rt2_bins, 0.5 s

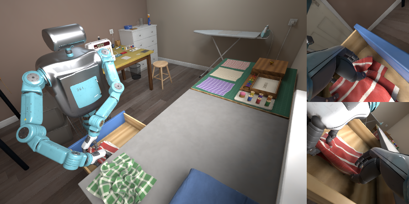R 534 -209 687, 0 9 -100, 3 100 9, 34, tips 15 22 124, 21 71 125, 4 71 125. L 406 -206 686, 0 8 -100, 2 100 8, 33, tips 15 -23 124, 21 -71 126, 4 -72 125. Base. Camera 1120 -372 1461, -55 60 -58, 77 63 -7

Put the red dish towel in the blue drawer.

0 128 130 171 128 128 121 155 128 126 128 128 130 128 128 129 128 128 132 174 126 127 134 157 128 130 128 128 127 127 128 127 128 128 128 128
